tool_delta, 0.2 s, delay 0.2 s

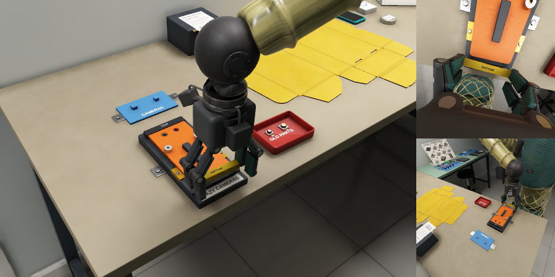R 27 488 489, 0 100 0, 85 0 53, 88. Base. Camera 536, 1 64 77, 100 -1 0

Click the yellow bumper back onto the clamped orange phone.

R500500511499500500491 B500500500
